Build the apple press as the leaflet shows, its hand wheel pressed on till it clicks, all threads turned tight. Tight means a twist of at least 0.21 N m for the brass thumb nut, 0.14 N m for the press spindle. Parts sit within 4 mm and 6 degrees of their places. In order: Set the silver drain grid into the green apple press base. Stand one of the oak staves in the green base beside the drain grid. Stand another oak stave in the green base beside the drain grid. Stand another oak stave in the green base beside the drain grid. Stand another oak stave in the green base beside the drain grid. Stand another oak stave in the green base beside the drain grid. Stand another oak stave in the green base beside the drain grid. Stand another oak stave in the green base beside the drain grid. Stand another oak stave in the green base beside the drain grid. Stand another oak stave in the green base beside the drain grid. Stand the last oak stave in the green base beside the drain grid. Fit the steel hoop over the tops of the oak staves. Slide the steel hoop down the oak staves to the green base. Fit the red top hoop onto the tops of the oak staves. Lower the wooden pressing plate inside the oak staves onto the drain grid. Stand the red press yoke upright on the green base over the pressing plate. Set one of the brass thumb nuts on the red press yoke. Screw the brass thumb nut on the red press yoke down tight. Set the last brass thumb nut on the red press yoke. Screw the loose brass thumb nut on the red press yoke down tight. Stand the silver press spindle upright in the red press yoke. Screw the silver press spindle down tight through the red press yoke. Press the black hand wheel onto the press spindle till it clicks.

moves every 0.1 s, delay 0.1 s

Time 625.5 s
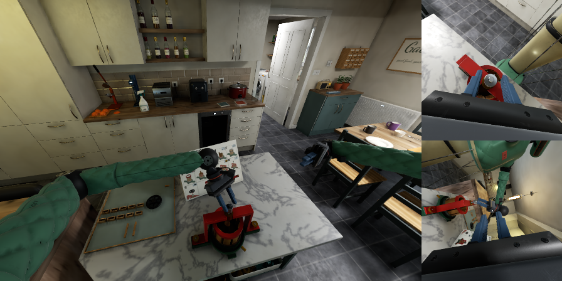C534 R602612370414500450500400500020e685564284 L520640333541579455426500432042e373607329

L498500500515500513500
L498500499515500513500
L498500499515500514500
L498499500515500514500e525472520
L498498500515501513500
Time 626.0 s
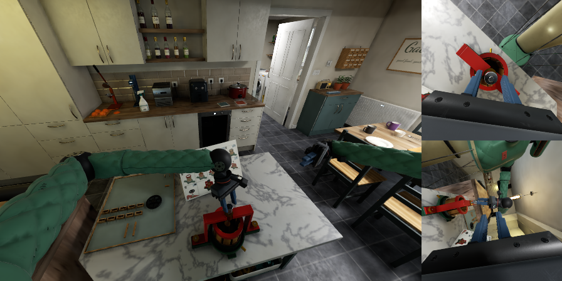C534 R602612370414500450500400500020e685564284 L520641333520596479426500432042e381593339

L498498500515501513500
L498500500514500512500
L498508499509500508500
L498516499504496504500
L498513499501477502500
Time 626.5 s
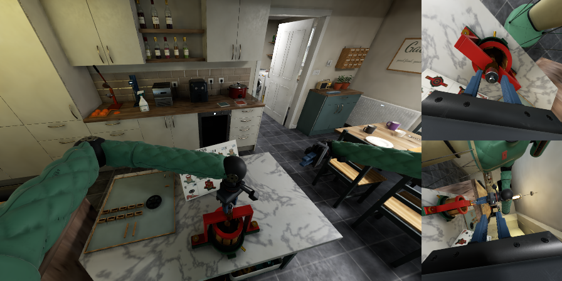C534 R602612370414500450500400500020e685564285 L519644334501600499426500433042e392582347

L498505499501457501500e504517498
L499499499500446500500e503517497
L499498498500443500500
L500498498500442500500
L500499498501442500500
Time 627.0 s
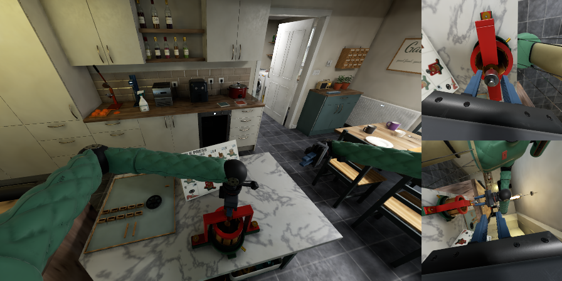C534 R602612370414500450500400500020e685564284 L519646334500600500497500400042e393589345

L500499499500442500500
L499499499500442500500
L498499499500442500500e502522494
L498499498501447500500
L499499499501465500500
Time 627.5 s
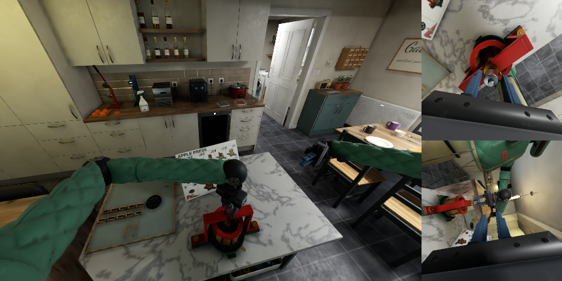C534 R602612370414500450500400500020e685563284 L519646334500600500583500445042e394601342

hold
hold
L499499498500500500500
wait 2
L498498499500500499460
L498498500500500499460
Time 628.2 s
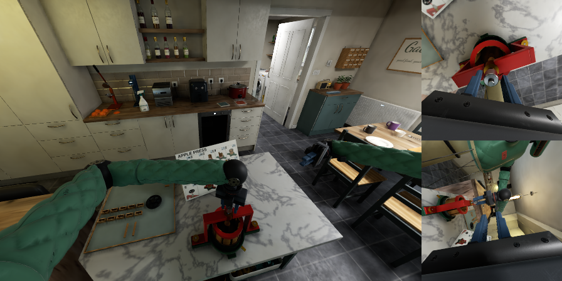C534 R602612370414500450500400500020e685564284 L519646334500600500593501463042e394604341

L498499500500500500460
L499499499500504500466
L498499499500521500500
L498499499500541501500
L498500499500552500500
